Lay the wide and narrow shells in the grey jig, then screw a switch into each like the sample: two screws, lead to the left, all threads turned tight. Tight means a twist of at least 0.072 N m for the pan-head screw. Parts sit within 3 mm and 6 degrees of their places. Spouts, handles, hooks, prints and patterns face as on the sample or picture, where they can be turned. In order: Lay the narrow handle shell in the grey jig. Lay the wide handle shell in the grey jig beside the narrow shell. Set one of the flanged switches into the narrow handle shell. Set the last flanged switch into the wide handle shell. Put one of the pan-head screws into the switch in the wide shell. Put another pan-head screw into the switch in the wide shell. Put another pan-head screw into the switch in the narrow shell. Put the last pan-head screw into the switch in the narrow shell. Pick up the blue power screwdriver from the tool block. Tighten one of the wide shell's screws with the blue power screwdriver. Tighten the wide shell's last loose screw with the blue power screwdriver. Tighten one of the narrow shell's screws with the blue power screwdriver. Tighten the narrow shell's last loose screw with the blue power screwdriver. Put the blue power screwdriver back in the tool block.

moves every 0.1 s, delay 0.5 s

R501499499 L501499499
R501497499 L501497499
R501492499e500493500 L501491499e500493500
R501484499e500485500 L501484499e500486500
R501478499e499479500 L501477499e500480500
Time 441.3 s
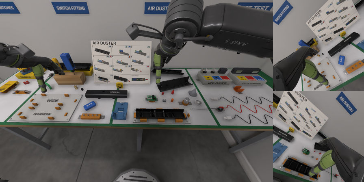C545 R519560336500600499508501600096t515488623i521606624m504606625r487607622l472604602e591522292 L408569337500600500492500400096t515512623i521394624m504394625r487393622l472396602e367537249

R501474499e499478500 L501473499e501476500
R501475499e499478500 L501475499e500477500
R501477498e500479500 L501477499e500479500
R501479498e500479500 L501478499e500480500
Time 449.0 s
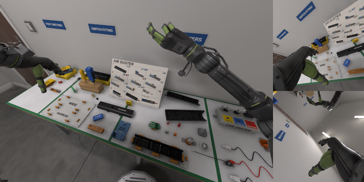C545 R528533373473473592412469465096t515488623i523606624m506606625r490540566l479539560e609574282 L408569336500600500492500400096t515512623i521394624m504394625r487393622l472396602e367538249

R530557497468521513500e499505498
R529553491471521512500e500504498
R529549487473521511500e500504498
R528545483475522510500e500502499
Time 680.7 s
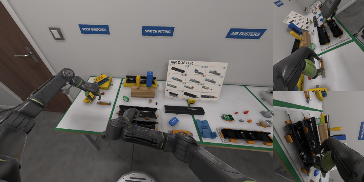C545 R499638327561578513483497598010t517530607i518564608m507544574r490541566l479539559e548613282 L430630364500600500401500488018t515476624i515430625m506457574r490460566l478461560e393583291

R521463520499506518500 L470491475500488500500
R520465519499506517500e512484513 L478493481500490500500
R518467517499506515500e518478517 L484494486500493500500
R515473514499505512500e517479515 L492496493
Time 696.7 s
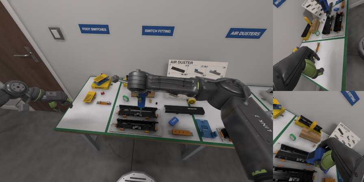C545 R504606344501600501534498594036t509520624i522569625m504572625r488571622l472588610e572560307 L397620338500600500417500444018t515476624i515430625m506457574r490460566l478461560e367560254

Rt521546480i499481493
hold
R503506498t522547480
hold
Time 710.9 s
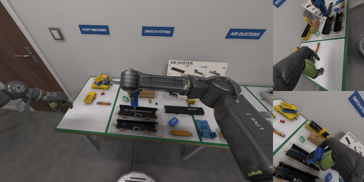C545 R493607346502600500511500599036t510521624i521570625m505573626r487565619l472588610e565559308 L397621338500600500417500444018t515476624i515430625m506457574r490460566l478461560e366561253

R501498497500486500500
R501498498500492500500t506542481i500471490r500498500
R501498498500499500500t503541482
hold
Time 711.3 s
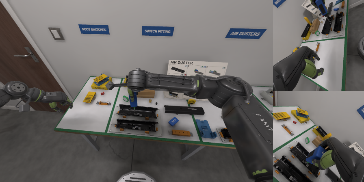C545 R493606345502600501485500599035t520522624i520573626m503572626r487561618l472588610e572558307 L397621338500600500417500444018t515476624i515430625m506457574r490460566l478461560e366560253

Rt500541482r501499500
R501498498500500500500
R501498498500494500500t499541482
R501498498500488500500r500501500
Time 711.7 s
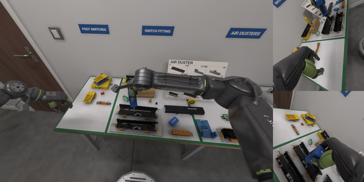C545 R493606345502600501467500594034t526523624i519573626m503571625r488558618l472588610e577558305 L397620338500600500417500444018t515476624i515430625m506457574r490460566l478461560e366560253

R502498498500491500500t498541482
R502497499500497500500t497541482
Rt496541482
R500498499500500500500
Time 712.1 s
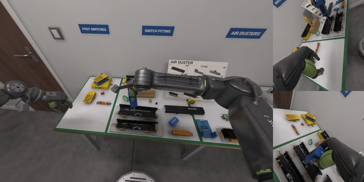C545 R493606344502600501466500594034t525523624i519573626m503571625r488557618l472588610e577558305 L397620338500600500417500444018t515476624i515430625m506457574r490460566l478461560e367560253

Rt495541482m502486495r501499500
R501498499500502500500
R501497499500505500500
R501496499500508500500t496541482r501499499
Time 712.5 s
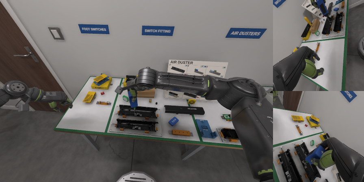C545 R493606344502600501456500590034t524523624i519573626m503571625r487558618l472588610e579558304 L397620338500600500417500444018t515476624i515430625m506457574r490460566l478461560e366560253

R501496500500509500500
R501496500500508500500t495541482r501498499
R501495499500506500500
R501494499500505500500
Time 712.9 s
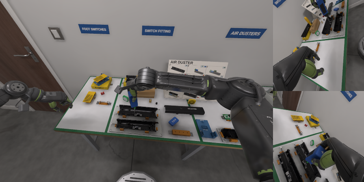C545 R493606344502600501458500591035t521523624i520573626m504572626r487559619l472588610e579558304 L397620338500600500417500444018t515476624i515430625m506457574r490460566l478461560e366560253

hold
hold
hold
R501496498
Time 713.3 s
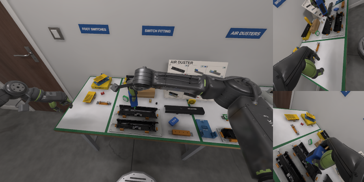C545 R493605345502600500469500595035t518523624i520573626m504572626r487561619l472588610e577558305 L397620338500600500417500444018t515476624i515430625m506457574r490460566l478461560e367560253

R501494498
R501490499t498541482i500472491
R501487497501501500500
R501488491501506501500e497493501
R501492483500512501500e494492502
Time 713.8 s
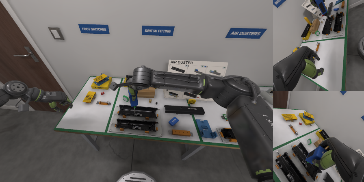C545 R493604345502600500472500596035t517522624i520573626m504573626r487561619l472588610e576557306 L397620338500600500417500444018t515476624i515430625m506457574r490460566l478461560e366560253

R501497478500516501500
R501500475500517501500i498475492
R501500475500518501500
R501500475500518501500
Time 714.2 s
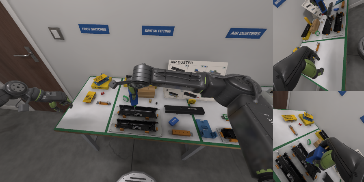C545 R493601344502600501473500596036t515522624i522572626m504573626r487562619l472588610e576556306 L397620338500600500417500444018t515476624i515430625m506457574r490460566l478461560e366560253

R501500475500518501500e482495504
R501500476500518501500t503542483m500483494e482488503
R501501478500517501500e482487502 Le500499501
R501502482500515501500e485489502
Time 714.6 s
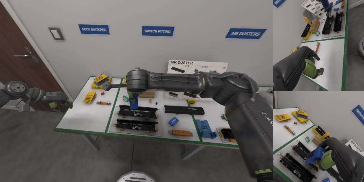C545 R493600337501600501491499600036t513521624i522571626m505573626r487563620l472588610e572555307 L397621338500600500417500444018t515476624i515430625m506457574r490460566l478461560e366560253

R501501489e491493501
R501498496500503500500e494495500
hold
Rt504543482
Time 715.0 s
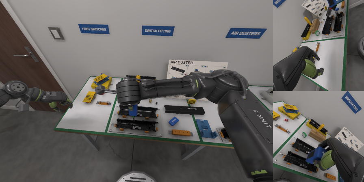C545 R493600327499600501519499598036t513521624i521571626m505573626r487563620l472588610e565553308 L397621338500600500417500444018t515476624i515430625m506457574r490460566l478461560e367560253

hold
hold
R501501502e500498500
R501502504e501496500
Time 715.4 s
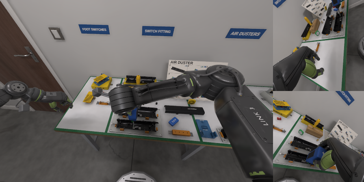C545 R494602321499600502535499594036t513521624i521571626m505573626r487562620l472588610e561550309 L397621338500600500417500444018t515476624i515430625m506457574r490460566l478461560e367560253

R501502502e500494500
R501502500t505543482i499474491e499492500
R501502499e497490499
R501502499e496490499
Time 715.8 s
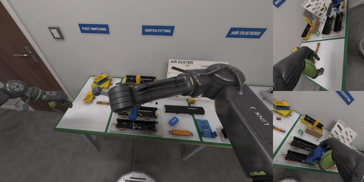C545 R493601321499600502536499593036t514521624i521571626m505573626r487562619l472588610e561549309 L397620338500600500417500444018t515476624i515430625m506457574r490460566l478461560e367560253

R501502498e499494500
R501500499e499494500
R501501499e499497500
Re498499500
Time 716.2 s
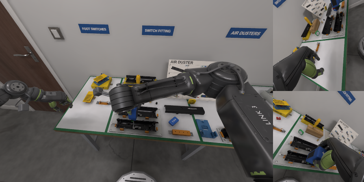C545 R493603323499600502535499593036t514521624i521571626m505573626r487562619l472588610e561547308 L397620338500600500417500444018t515476624i515430625m506457574r490460566l478461560e367560253

hold
hold
R501502499
R501504499
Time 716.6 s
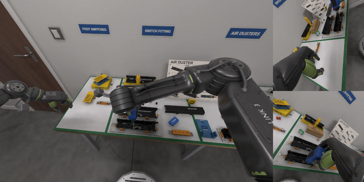C545 R493604323498600502536499593036t515521624i521571626m504572626r487561619l472588610e561544308 L397620338500600500417500444018t515476624i515430625m506457574r490460566l478461560e367560253

R501505498
R502505498
R502506498
hold
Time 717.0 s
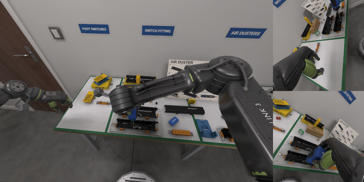C545 R493604323499600502536499593036t515521624i521571626m504572626r487561619l472588610e560543308 L397620338500600500417500444018t515476624i515430625m506457574r490460566l478461560e367560254

R501507498
hold
R502507498
R502508498
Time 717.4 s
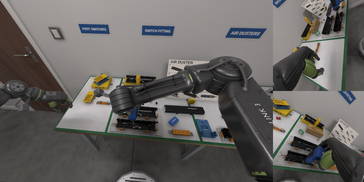C545 R493604323498600502536498593036t516521624i521571626m504572626r487561619l472588610e560543309 L397620338500600500417500444018t515476624i515430625m506457574r490460566l478461560e367560254

hold
hold
R501508498
hold
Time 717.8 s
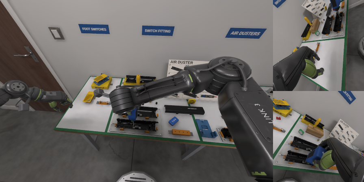C545 R493605323498600503536498593036t516521624i521571626m504572626r487561619l472588610e560543309 L397620338500600500417500444018t515476624i515430625m506457574r490460566l478461560e367560254

R502508498
R502508498
hold
hold
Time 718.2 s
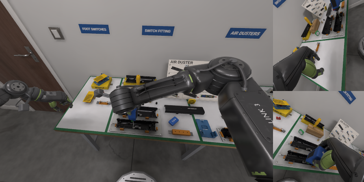C545 R493605324498600503536498593036t516521624i521571626m504572625r487561619l472588610e560544309 L397620338500600500417500444018t515476624i515430625m506457574r490460566l478461560e367560254

hold
Rt502543483
hold
hold
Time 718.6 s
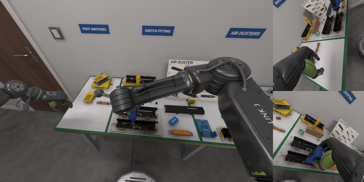C545 R493605324498600503536498593036t516521624i521571626m504572625r487561619l472588610e560544309 L397620338500600500417500444018t515476624i515430625m506457574r490460566l478461560e367560254

R502507498
hold
hold
hold
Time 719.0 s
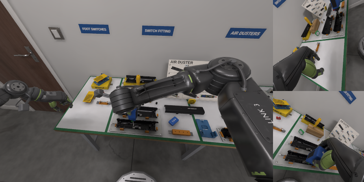C545 R493605324498600502536498593036t516521624i521571626m504572625r487561619l472588610e560544309 L397620338500600500417500444018t515476624i515430625m506457574r490460566l478461560e367560254

hold
hold
hold
hold
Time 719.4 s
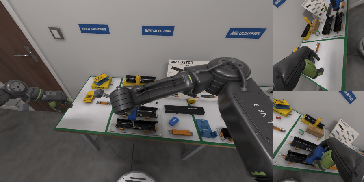C545 R493605324498600502536498593036t516521624i521571626m504572625r487561619l472588610e560544309 L397620338500600500417500444018t515476624i515430625m506457574r490460566l478461560e367560254

Rt512544482i499478492m499483494r502494498
Rt520545483i499483494
Rt525546483
hold
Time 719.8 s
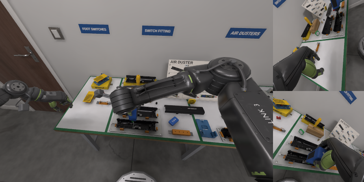C545 R493605324498600502535498594036t510520624i521569625m505573626r487563620l472588610e560544309 L397620338500600500417500444018t515476624i515430625m506457574r490460566l478461560e367560254

Rt527546482
Rt528547481m497482494
hold
hold
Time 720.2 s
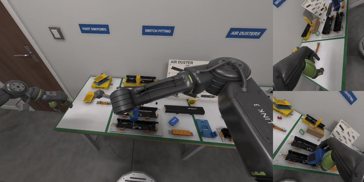C545 R493606323499600502534498594034t500520623i522565624m506573625r487566620l472588610e561544309 L397620338500600500417500444018t515476624i515430625m506457574r490460566l478461560e367560254

R502502498
R502499498500502500500
R502498499500496500500
R502498499500489500500
R501498499501485500500e512496498
R501498498501484500500t523547479i497480493m499483494
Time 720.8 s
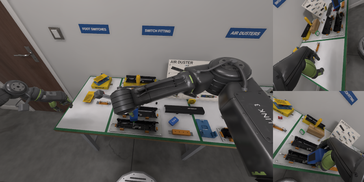C545 R493606323498600502533498594035t502520623i522565624m505573625r487565620l472588610e561544309 L397620338500600500417500444018t515476624i515430625m506457574r490460566l478461560e367560254

R500498499501484500500
R500498500501485500500
R501498499500484500500t515545480i499475492
R501499499500484499500e512496496
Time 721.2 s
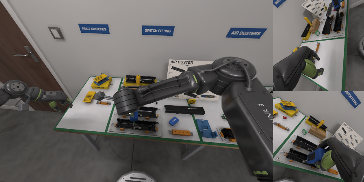C545 R493605323498600501522499598036t506519624i522567625m504573626r487564620l472588610e564543308 L397620338500600500417500444018t515476624i515430625m506457574r490460566l478461560e367560253

R501499498501485500500
R501499498501487500500t508543481i500472490m501486495r500499500
R501498499500492500500t505542482
Rt502541482i500471490
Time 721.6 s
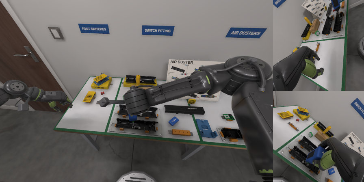C545 R493605323498600501495499600036t517521624i520571626m503573626r488561619l472588610e571542306 L397620338500600500417500444018t515476624i515430625m506457574r490460566l478461560e366560253

R500498499500501500500t500541483i499470490r500503501
R500498498500502500500
R501498498t499541483r500503501
Rt498541483m501486495r500502501
